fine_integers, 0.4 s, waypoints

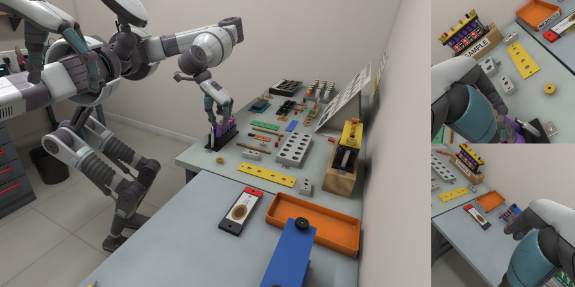R 340 -542 1161, 1 0 -100, 100 1 1, 119, tips 21 -14 152, 30 130 154, 6 130 155. L 584 -126 901, 4 3 -100, -95 30 -3, 4, tips 22 -41 153, 24 -75 155, 9 -55 79. Base. Camera 733 -971 1296, -16 86 -49, 98 20 2
34030,-54225,116117,22080,22292,95,11900,2128,-1360,15190,2995,12959,15360,574,13026,15451,58409,-12559,90084,-18297,24895,21,384,2207,-4079,15284,2376,-7474,15489,897,-5531,7866,0,0,0

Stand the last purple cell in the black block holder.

34054,-54207,116081,22082,22295,90,11900,2125,-1353,15192,2996,12954,15362,572,13023,15453,58389,-12566,89919,-18292,24899,38,517,2209,-3984,15281,2370,-7603,15499,894,-5537,7861,7,11,0
